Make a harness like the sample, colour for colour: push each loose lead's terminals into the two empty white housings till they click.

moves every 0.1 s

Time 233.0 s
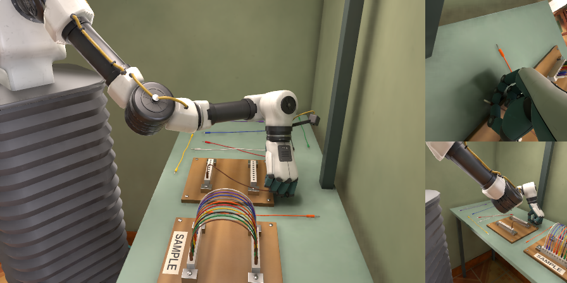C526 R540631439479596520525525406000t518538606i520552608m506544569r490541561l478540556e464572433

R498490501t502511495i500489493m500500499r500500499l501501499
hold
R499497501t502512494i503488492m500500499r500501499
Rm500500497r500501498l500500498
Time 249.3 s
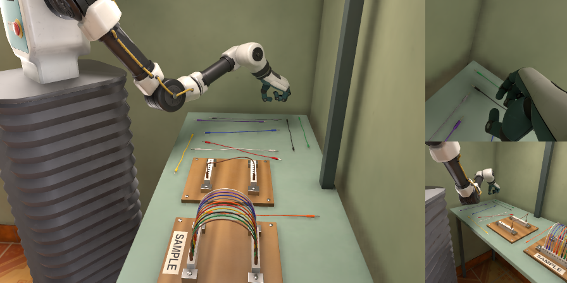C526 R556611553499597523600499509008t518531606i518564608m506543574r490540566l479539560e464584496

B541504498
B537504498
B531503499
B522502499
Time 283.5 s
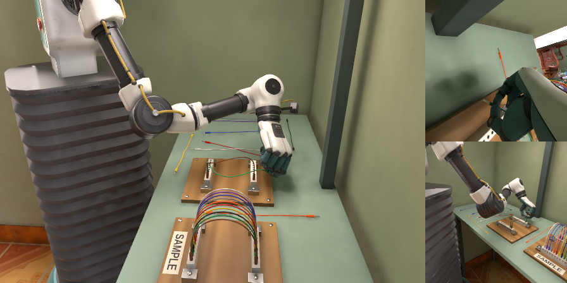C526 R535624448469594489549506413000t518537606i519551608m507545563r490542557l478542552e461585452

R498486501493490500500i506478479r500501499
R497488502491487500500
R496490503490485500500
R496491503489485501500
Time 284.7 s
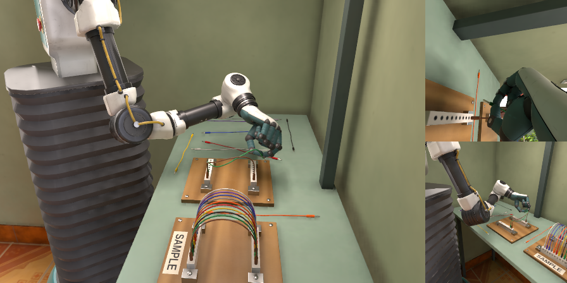C526 R531611448483571432588480457000t518537606i519551608m507545563r490542556l478542551e447592458

R494499498486490508500
R494501498487490509500
R494502498487491510500
R494502498487491510500
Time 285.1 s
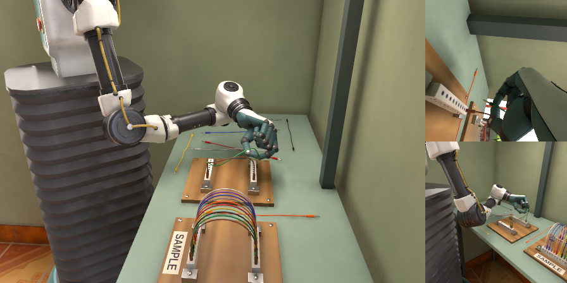C526 R529612446484555418595486473000t518537606i519551608m507545563r490542556l478542551e442594459

R494502499487491510500
R494502499487491510500
R495503499487492509500i506477478r500501500l500500499
R496504499489493507500
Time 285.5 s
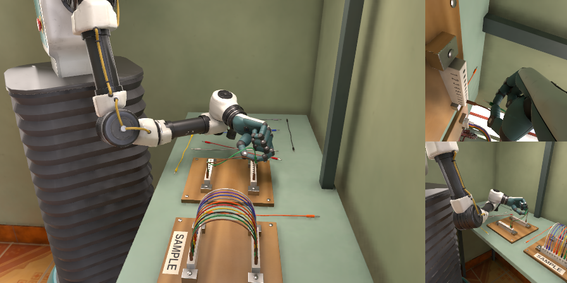C526 R527613445489537408599495486000t518537606i519551608m507545563r490543556l478542551e438594459

R496507498491495506500
R497509497495496504500
R498510497497498503500
R499510498
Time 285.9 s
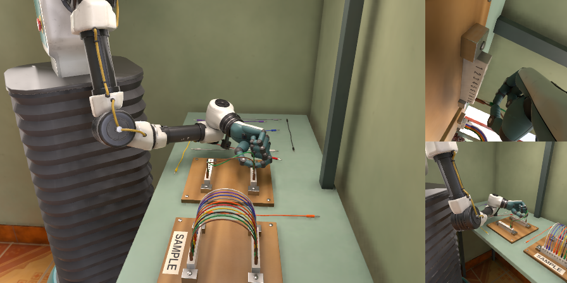C526 R526616443491529405600500491000t518537606i519551608m507545563r490543556l478542551e435595459

R499508499
hold
Rt502522486
hold
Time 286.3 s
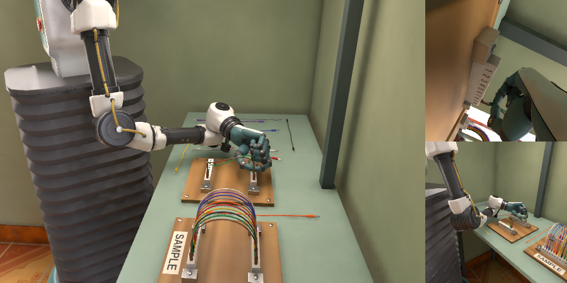C526 R526618443491529405600500491000t518537606i519551609m507545563r490543556l478542551e435595459

hold
R500499501
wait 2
R501499501
R501500502
R500502502
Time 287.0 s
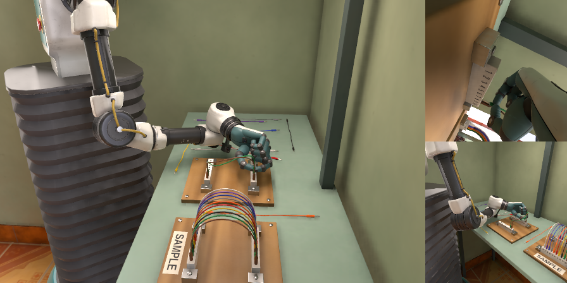C526 R526619443491529405600500491000t518537606i519551609m507545563r490543556l478542551e435595460

R499502501
R500502501
hold
Ri506477477
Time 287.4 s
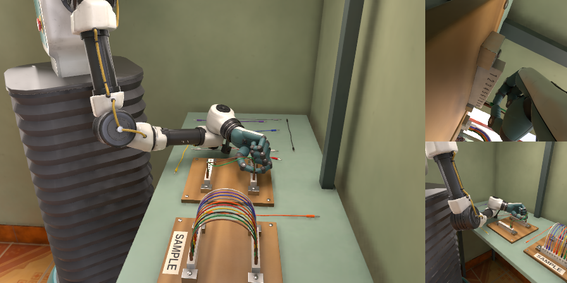C526 R526620444491529405600500491000t517537606i519551609m507545563r490543556l478542551e435595460

hold
hold
hold
R500501501502499499500
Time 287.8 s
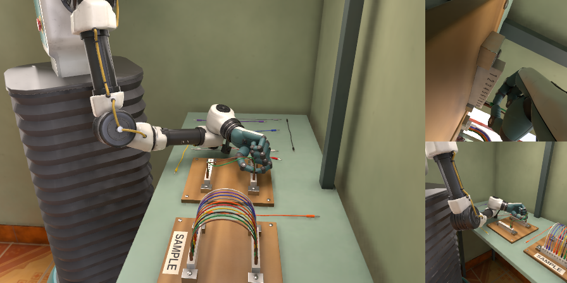C526 R527620444491529405600500491000t517537606i519551609m507545563r490543556l478542551e435595460

R500503502504499499500
R500504502504500499500
R500504502
R500504502502500500500i507477476
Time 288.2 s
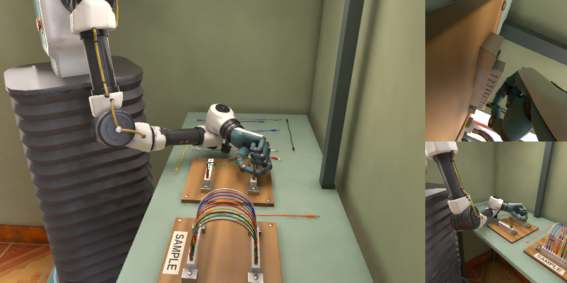C526 R527621444492533406600499491000t516537606i519551609m507545563r490543556l478542551e435595460

hold
hold
hold
Rt505521487i507476475
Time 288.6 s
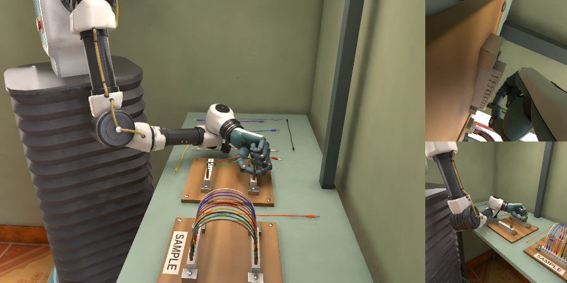C526 R527622444492534406600499492000t516537606i519551609m507545563r490543556l478542551e435595459

Rt504515492i505482484
R500500502t501505498i501494496
R500499501t500499500i500501500
Rt500497500i500503501
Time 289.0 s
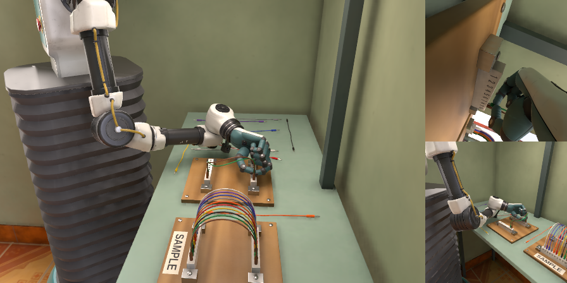C526 R527622444492535407600500492000t516537606i519552609m507545563r490543556l478542551e435595459

R500497500t500495500i499507500m500500501
R499493500t501493501i499510499m500499505r500500503l500499501
R498489501501500500500t501496501i499507499m500500506r500498506l501498505
R498488501t501501500i500503499m500500506r500499504l501499504
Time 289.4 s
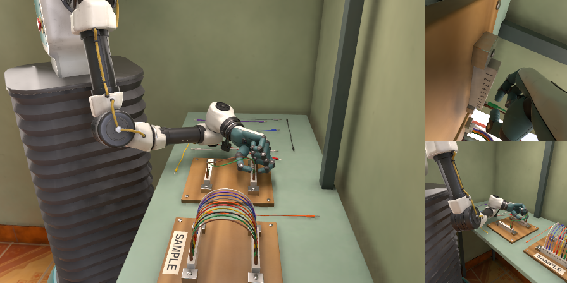C526 R527620444492535407600500492007t517530607i518561608m507544567r490542559l478540552e435595458

R499489501t501503500m500500506r500498505l501499506
R499493501i500499500m500499505r500499504
Ri500499500r500498503l500499504
Rt500501500r500500502l500500502
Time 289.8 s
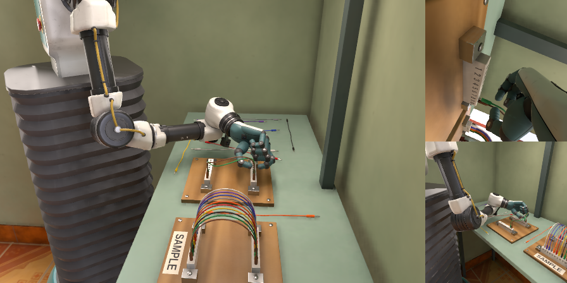C526 R526617444492536407600500492004t518533606i518561608m507543573r490541564l479539558e435594458

Rr500500502
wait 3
R500499501
hold
hold
Ri500498500
Rt500504500i501495500
Ri501495500
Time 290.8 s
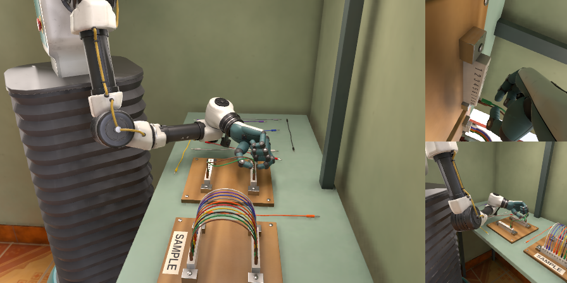C526 R526617444492536407600500492001t518535607i518559608m507543574r490540566l478539559e435594458

Ri501494500
Rt500502500i500495500
hold
Rt500502500i500498499
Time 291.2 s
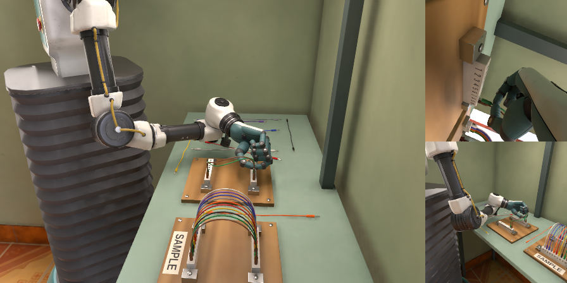C526 R526617444492536407600500492000t518538607i519552609m507543574r490540566l478539559e435594458

Rt500504500i501495498
R500498501501501500500t500504500
R500499501t500505499
R500500501t500506496i501494496r500500499
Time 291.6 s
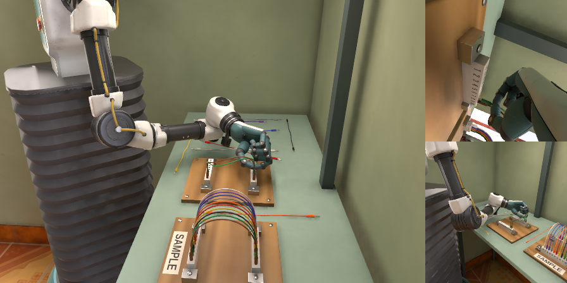C526 R526617444491537407600500491000t518540608i519552609m507543574r490540566l478539559e435594458

R499503500t502516489i503485489m500500498r500500497l501500498
R499505500t503522483i505479482m500500497
R498508500t504524481i506478480m500500497r500500497l501500497
R498509500t504524481m500500497r500500497
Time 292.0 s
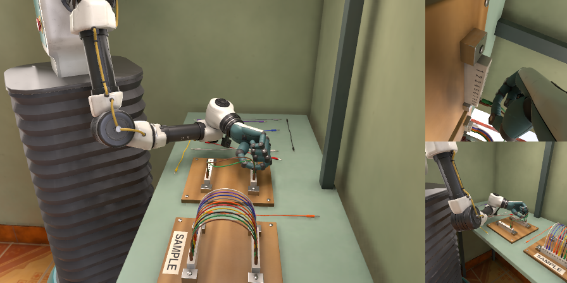C526 R526618444492536407600500491000t518541606i519550608m507543571r490540563l479539557e435594458

R499509499m500500497l501500498
R499509499m500500497r500500497l500500498
R498509500500500501500m500500497l500500498
Rm500500497r500500497l500500498
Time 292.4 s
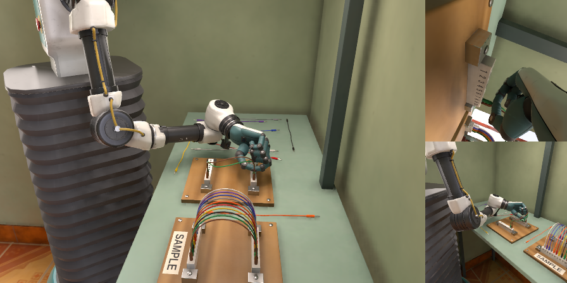C526 R526619444492536407600499491000t518542606i519551608m507543567r491540560l479539554e435594458

Rm500500497l500501498
Rr499501498l500501498
Rm500501498
Rt504523483i505479482
R499505500t502515489i503487488m500500502r500500502l500500501
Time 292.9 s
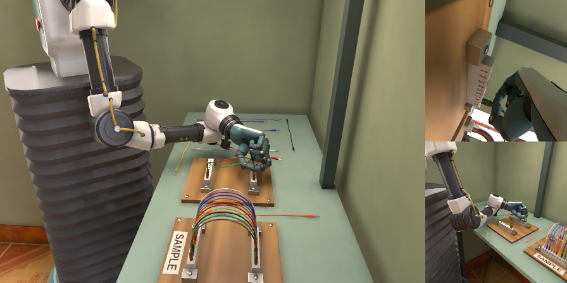C526 R526619444492536407600499491000t518542606i519551608m507544564r490541557l479540552e435594458

R500501500t500500498i500502497m500499504r500499504l501499505
R500498501t500490501i499512500m499499509r500499508l500499505
R501494504t500487503i498513501
R501490511t500488502r500501503l500500502
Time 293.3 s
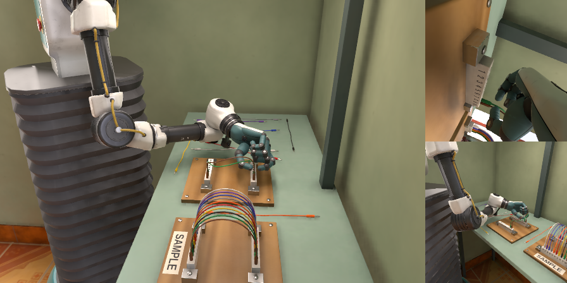C526 R527618444491536407600500491006t518532607i518562608m506543572r490540565l478539557e435594458

R502488518501500500500t500496500i499503500m500500502r500501502l500500502
R505488525503500500500t500500499m500501502
R510490529505499500500
R515498532509499500500t500501500l501500501
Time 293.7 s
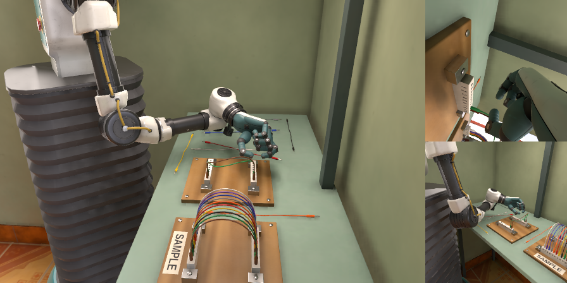C526 R529615454492541409600501492009t518530606i518564608m506544574r490541566l478539559e437596466

R520507533513498500500
R524513534517498500500
R525516536519498500500
R525516538519498500500
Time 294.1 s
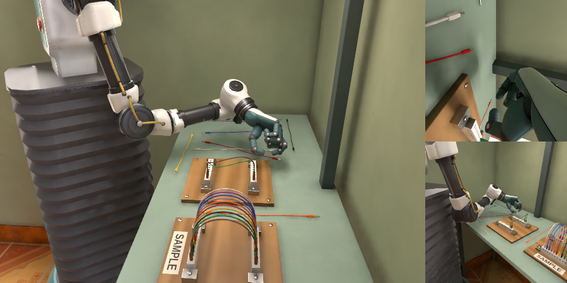C526 R539621469494561421600503494008t518531607i518564608m506544574r490541567l479539560e444596477

R525515541520497499500
R524513543520497499500
R523510544520498499500
R522507546520498499500
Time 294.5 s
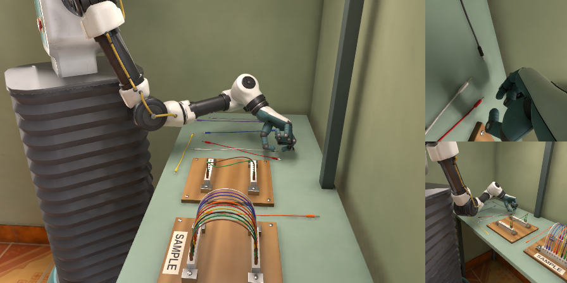C526 R550628487497581441600503498008t518531607i518564608m506544574r490541567l479539560e452594486

R521505548521498499500
R520502549520498499500
R519498550520498499500
R518495551520498499500
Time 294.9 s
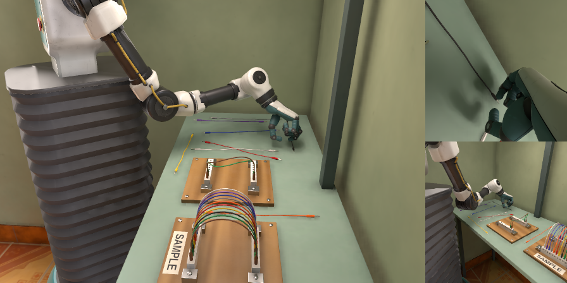C526 R558629508499594466600502502008t518531607i518564608m506544574r490541567l479539560e459591496

R517493551519498500500
R515490551519498500500
R514488551519498499500
R512486551519499500500
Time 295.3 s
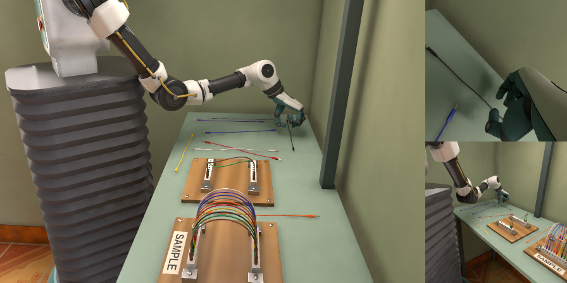C526 R565626530499600492600501505008t518531607i518564608m506544574r490541567l479539560e466585504

R511483549518499500500
R510482548517498500500
R508486545516498500500
R506494536513499500500
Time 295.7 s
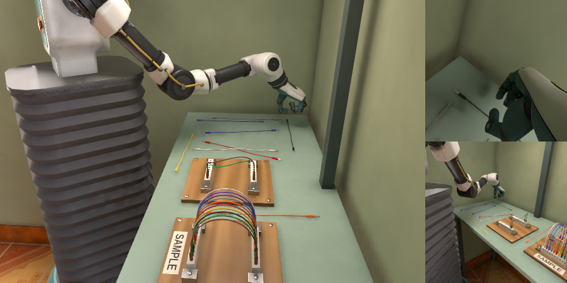C526 R569621550498599515600500507008t518531607i518564608m506544574r490541567l479539560e471579511

R504502528510500500500
R501509517506500500500
R500511509504500500500
R499508503
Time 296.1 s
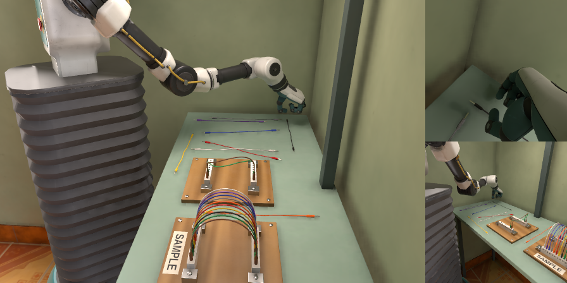C526 R570625557498597523600501507008t518531607i518564608m506544574r490541567l479539560e472577514

hold
hold
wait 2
R498498499
hold
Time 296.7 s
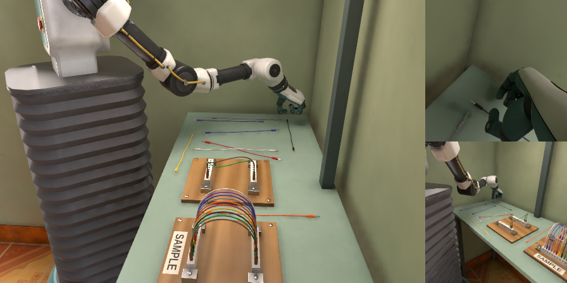C526 R570625557498597523600500507008t518531607i518564608m506544574r490541567l479539560e472577514

R498498499
hold
hold
R499500501
R499506505
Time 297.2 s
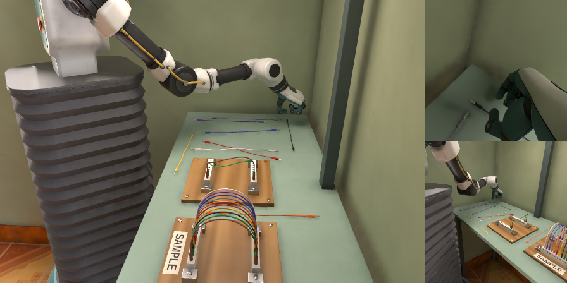C526 R570625557498597523600500507008t518531607i518564608m506544574r490541567l479539560e472577514

R500512510
R500516513499500499500
R500517513
R498516510
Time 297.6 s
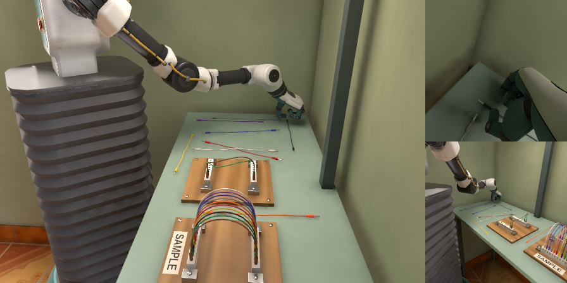C526 R571632561498598522600500507008t518531607i518564608m506544574r490541567l479539560e474574517

R498511505500499500500
R498507502
R499504500
hold
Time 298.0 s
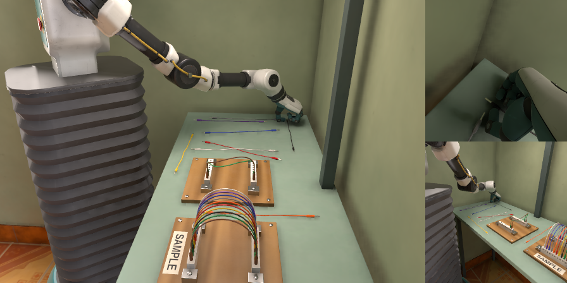C526 R571636563498597522600500508008t518530606i518564608m506544574r490541567l479539560e475572518

hold
Rt500504500i501495500
hold
hold
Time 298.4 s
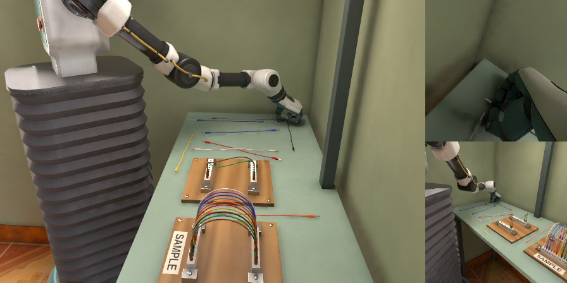C526 R571636563498597522600500508004t518533606i518560608m506544574r490541567l479539560e475572518

Rt500502500i500495500
Rt500502501
Ri500496501
Rt500503500i501496500
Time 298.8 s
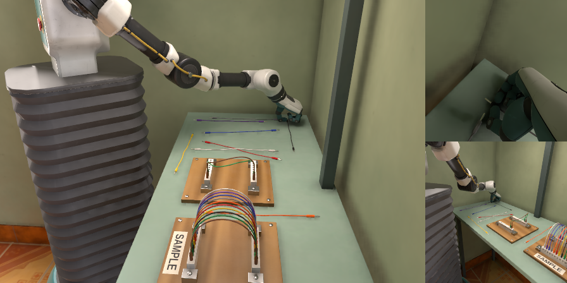C526 R571636563498597522600500508000t518535606i519556608m506544574r490541567l479539560e475572518

Ri501495500
Rt499503500
Rt500502498i500497498r500500499
Rt500502498m500500498r500500498l500500499
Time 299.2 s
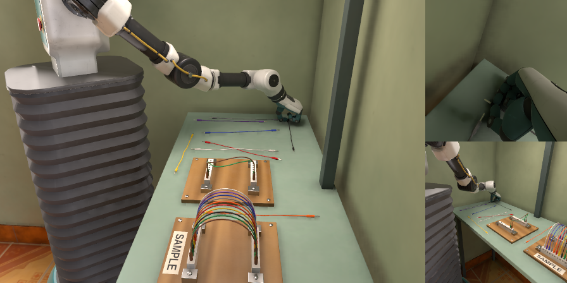C526 R571636563498597522600500508000t518537606i519553608m506544574r490541566l479539560e475572518

R498498500t500504498i500496498l500500498
R498494500m500500497r500500498
R498489500r500500498
R498486500t501506498i501495498m500500498r500500498l500500498
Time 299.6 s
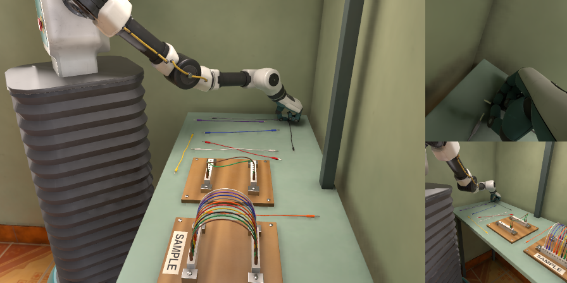C526 R571635562498598522600500508000t518537606i519552608m506544571r490540564l479539558e475573518

R498489500i501494497m500500497r500500497
Rt501507497m500500497l500501498
Rt501508496i502492495m500500497r500501497l500501498
Rt501509495m500500497
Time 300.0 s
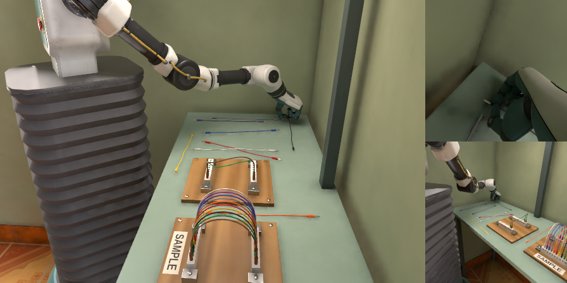C526 R570632562498598522600500508000t518537606i520552608m506544568r490541561l478540555e474574518

hold
Rt501510495i499491494m500500498r500501498l501501498
hold
R500491499500499499500t502511494i499490494m500501498r500501498
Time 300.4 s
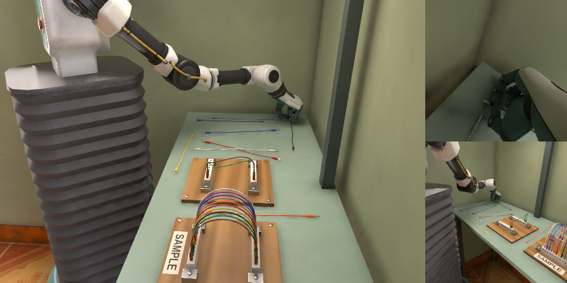C526 R570632562498597522600500508000t518537606i522552608m506544566r490542559l479541553e474574518

R501480498499498497500t502512493i499489493l500500499
R501471495498495495500
R500466493497492493500m500500499r499501498l500500499
R500463490496490491500
